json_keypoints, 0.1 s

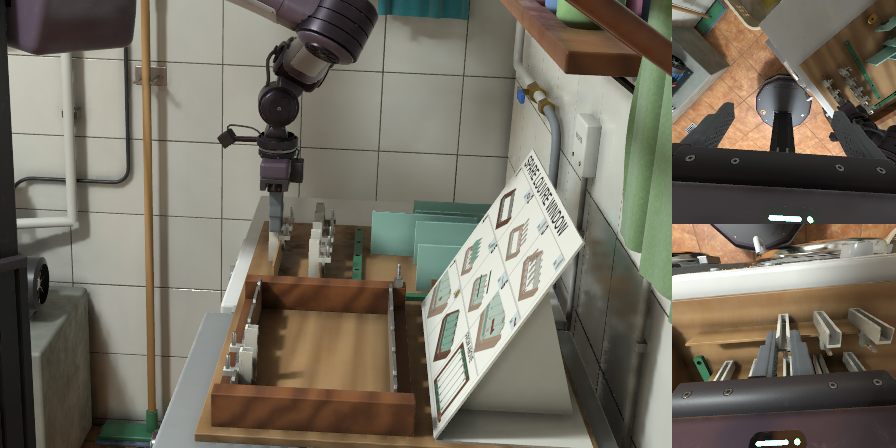R 339 -212 83, 0 0 -100, 70 71 0, 13. L 482 36 479, 0 0 -100, 0 -100 0, 110. Base. Camera -783 -1547 669, 65 69 -32, 73 -68 4
{"right": {"points": [339.1, -211.8, 202.9, 327.6, -223.6, 82.9, 351.0, -200.1, 82.9]}, "left": {"points": [482.3, 35.8, 598.5, 482.1, -29.0, 478.4, 482.2, 101.0, 478.6]}, "base": [0.0, 0.0, 0.000]}

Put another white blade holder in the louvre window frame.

{"right": {"points": [338.5, -212.3, 209.1, 331.9, -219.6, 89.1, 346.1, -205.3, 89.1]}, "left": {"points": [482.1, 35.8, 598.5, 482.0, -29.0, 478.4, 482.1, 101.0, 478.6]}, "base": [0.1, 0.0, 0.000]}
